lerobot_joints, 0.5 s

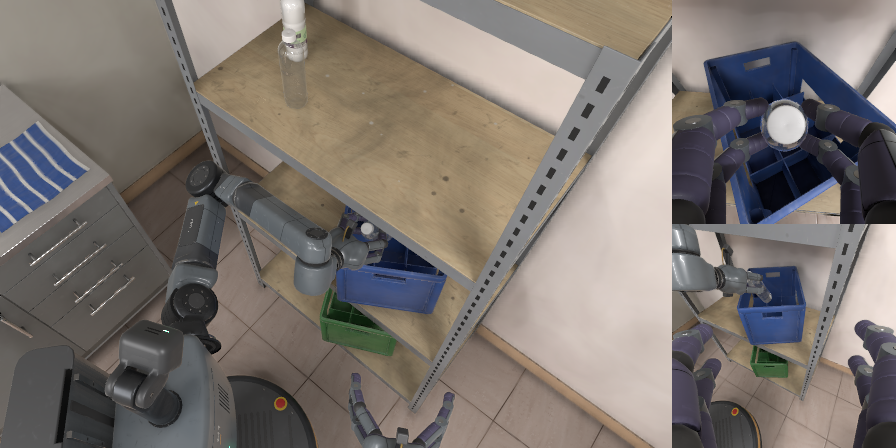R joints 54 39 -10 116 -83 88 -99, 495 -48 1163, 30 84 -46, 94 -34 -1, 151, tips 22 -87 176, 22 87 176, -22 87 176, -22 -87 176. L joints 60 85 -33 138 -135 108 -12, 526 403 1014, 61 62 -49, 71 -71 0, 34, tips 22 27 175, 22 -26 174, -22 -27 175, -22 27 174. Torso joints 444. Camera 364 -232 2132, 6 51 -86, 99 -14 -2
{"right_j1.pos": 53.9, "right_j2.pos": 39.4, "right_j3.pos": -10.4, "right_j4.pos": 116.4, "right_j5.pos": -82.7, "right_j6.pos": 87.6, "right_j7.pos": -99.4, "right_grip.pos": 100, "right_thumb_x.pos": 22.1, "right_thumb_y.pos": -87.4, "right_thumb_z.pos": 176.0, "right_index_x.pos": 22.1, "right_index_y.pos": 87.2, "right_index_z.pos": 176.1, "right_middle_x.pos": -22.1, "right_middle_y.pos": 87.2, "right_middle_z.pos": 176.1, "right_ring_x.pos": -22.1, "right_ring_y.pos": -87.2, "right_ring_z.pos": 176.1, "left_j1.pos": 60.0, "left_j2.pos": 85.0, "left_j3.pos": -33.3, "left_j4.pos": 138.4, "left_j5.pos": -135.2, "left_j6.pos": 108.2, "left_j7.pos": -12.2, "left_grip.pos": 22, "left_thumb_x.pos": 22.0, "left_thumb_y.pos": 27.1, "left_thumb_z.pos": 174.7, "left_index_x.pos": 22.1, "left_index_y.pos": -26.1, "left_index_z.pos": 174.3, "left_middle_x.pos": -22.1, "left_middle_y.pos": -26.6, "left_middle_z.pos": 174.5, "left_ring_x.pos": -22.1, "left_ring_y.pos": 27.2, "left_ring_z.pos": 174.4, "t1.pos": 443.9}

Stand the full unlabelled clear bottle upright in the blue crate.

{"right_j1.pos": 53.7, "right_j2.pos": 39.4, "right_j3.pos": -10.2, "right_j4.pos": 116.5, "right_j5.pos": -82.6, "right_j6.pos": 87.6, "right_j7.pos": -99.4, "right_grip.pos": 100, "right_thumb_x.pos": 22.1, "right_thumb_y.pos": -87.4, "right_thumb_z.pos": 176.0, "right_index_x.pos": 22.1, "right_index_y.pos": 87.2, "right_index_z.pos": 176.1, "right_middle_x.pos": -22.1, "right_middle_y.pos": 87.2, "right_middle_z.pos": 176.1, "right_ring_x.pos": -22.1, "right_ring_y.pos": -87.2, "right_ring_z.pos": 176.1, "left_j1.pos": 53.7, "left_j2.pos": 83.5, "left_j3.pos": -39.6, "left_j4.pos": 134.1, "left_j5.pos": -149.4, "left_j6.pos": 104.4, "left_j7.pos": -8.4, "left_grip.pos": 13, "left_thumb_x.pos": 21.4, "left_thumb_y.pos": 19.7, "left_thumb_z.pos": 171.8, "left_index_x.pos": 23.1, "left_index_y.pos": -13.8, "left_index_z.pos": 169.6, "left_middle_x.pos": -21.1, "left_middle_y.pos": -14.2, "left_middle_z.pos": 170.3, "left_ring_x.pos": -21.1, "left_ring_y.pos": 13.7, "left_ring_z.pos": 170.4, "t1.pos": 444.0}
